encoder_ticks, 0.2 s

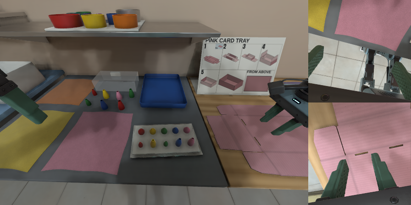R joints 145 75 -98 121 -77 99 -44, 412 -367 112, 1 1 -100, 100 1 1, 38. L joints 17 120 50 127 -47 95 -121, 328 287 237, 1 -1 -100, 5 -100 1, 110. Torso joints 348. Base. Head 2 44. Camera 216 2 392, 72 2 -70, 3 -100 0
3698,2903,931,3422,1170,3176,1542,38,2242,3414,2615,3493,1511,3127,671,110,348,0,0,2048,2067,2550

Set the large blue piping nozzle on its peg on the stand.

3700,2903,932,3422,1172,3177,1543,38,2273,3407,2577,3490,1505,3122,705,110,347,0,0,2048,2066,2550
